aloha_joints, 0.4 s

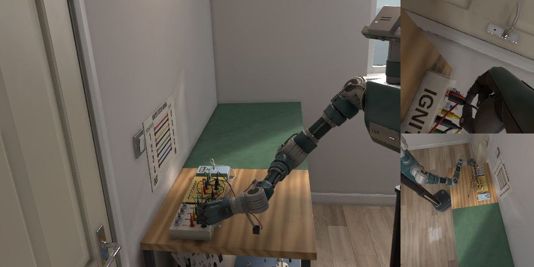R joints 42 19 -57 70 -30 -66 12, 712 -190 79, 39 -85 -36, 91 41 2, 0, tips 17 38 106, 19 52 108, 6 44 65, -9 40 58, -21 40 52. Torso joints 796. Base. Camera 1065 1003 851, -29 -89 -34, -94 33 -8
[0.738, 0.338, -0.996, 1.229, -0.532, -1.152, 0.209, 0.00, 0.017, 0.038, 0.106, 0.019, 0.052, 0.108, 0.006, 0.044, 0.065, -0.009, 0.040, 0.058, -0.021, 0.040, 0.052, 0.796, 0.000, 0.000, 0.000]

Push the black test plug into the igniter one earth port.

[0.726, 0.326, -1.003, 1.183, -0.545, -1.126, 0.238, 0.00, 0.020, 0.056, 0.095, 0.023, 0.036, 0.095, 0.006, 0.045, 0.063, -0.010, 0.041, 0.057, -0.021, 0.040, 0.052, 0.795, 0.000, 0.000, 0.000]
